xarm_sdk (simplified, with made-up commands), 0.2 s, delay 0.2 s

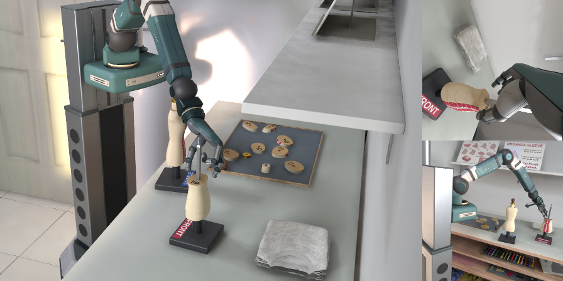R 721 -270 208, 18 -57 -80, 96 30 1, 42, tips 15 8 125, 15 86 125, 6 44 78. Base. Camera 1542 -1177 861, -60 68 -42, 74 67 3
arm.set_servo_cartesian([720.5, -270.0, 208.3, 179.4, 36.6, 106.9])
arm.set_gripper_position(375)
arm.move_thumb(14.9, 8.0, 124.6)
arm.move_index(14.8, 86.3, 125.3)
arm.move_middle(6.3, 44.4, 78.2)
base.move(0.0, 0.0, 0.0)

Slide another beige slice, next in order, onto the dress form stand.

arm.set_servo_cartesian([698.9, -184.6, 206.8, 179.2, 35.3, 112.1])
arm.set_gripper_position(379)
arm.move_thumb(15.0, 7.6, 124.6)
arm.move_index(14.9, 86.5, 125.3)
arm.move_middle(6.4, 44.3, 75.0)
